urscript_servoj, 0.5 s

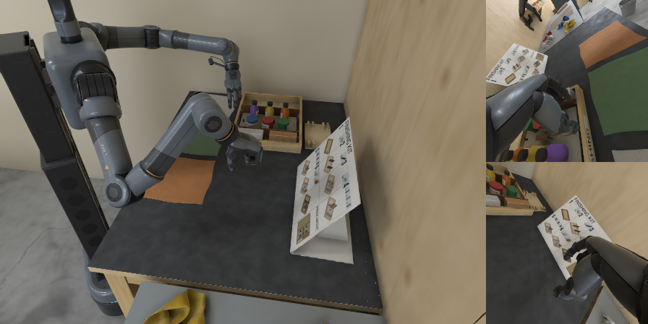R joints -7 37 43 128 51 -102 0, 391 -527 1074, -1 0 -100, 99 -13 -1, 39, tips 17 9 124, 27 84 125, 6 44 75, -13 40 67. L joints 71 34 -63 72 108 -71 -63, 602 -7 969, 2 0 -100, 30 95 1, 46, tips 17 -15 124, 26 -78 124, 6 -78 125, -13 -40 66. Torso joints 703. Base. Camera 45 -1148 1679, 37 67 -64, 88 -47 1
servoj([-0.1201, 0.6528, 0.7579, 2.2255, 0.8848, -1.7728, 0.0066]) # right
rq_move(152) # right
set_thumb([0.017, 0.009, 0.124]) # right
set_index([0.027, 0.084, 0.125]) # right
set_middle([0.006, 0.044, 0.075]) # right
set_ring([-0.013, 0.040, 0.067]) # right
servoj([1.2418, 0.5874, -1.1009, 1.2622, 1.8921, -1.2422, -1.1055]) # left
rq_move(133) # left
set_thumb([0.017, -0.015, 0.124]) # left
set_index([0.026, -0.078, 0.124]) # left
set_middle([0.006, -0.078, 0.125]) # left
set_ring([-0.013, -0.040, 0.066]) # left
set_torso([0.703])
set_base([0.000, 0.000, 0.0000])

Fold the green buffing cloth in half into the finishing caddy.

servoj([-0.1172, 0.6550, 0.7527, 2.2190, 0.8824, -1.7697, 0.0066]) # right
set_thumb([0.017, 0.008, 0.123]) # right
set_middle([0.006, 0.044, 0.074]) # right
set_ring([-0.013, 0.040, 0.066]) # right
servoj([1.2440, 0.5788, -1.1011, 1.2470, 1.8926, -1.2452, -1.1114]) # left
rq_move(132) # left
set_index([0.026, -0.077, 0.124]) # left
set_base([-0.118, -0.013, 0.2255])
